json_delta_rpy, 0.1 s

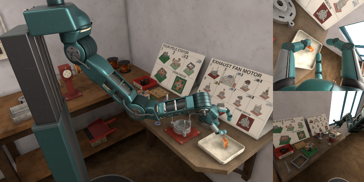R 638 -193 117, 72 -1 -69, 32 -88 35, 51, tips 0 -33 152, 30 17 152, -29 17 152. Base. Camera 170 -848 732, 12 87 -49, 98 -19 -9

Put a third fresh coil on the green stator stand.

{"arm": {"position": {"x": 2.3, "y": -4.9, "z": -8.5}, "rotation": {"roll": 0.0, "pitch": 1.1, "yaw": 0.2}}}
